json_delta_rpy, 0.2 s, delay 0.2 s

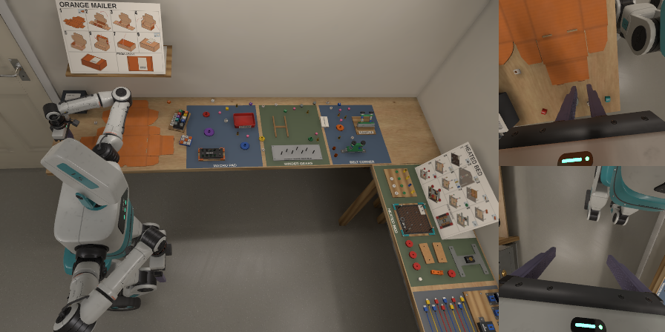R 303 -217 1064, 0 0 -100, 0 100 0, 128. L -191 453 877, 0 1 -100, -3 -100 -1, 25. Base. Camera 467 -584 2394, 13 50 -86, 99 -9 10

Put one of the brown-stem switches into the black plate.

{"base": {"forward": -23.3, "left": 0.0, "turn_left": -0.1}}
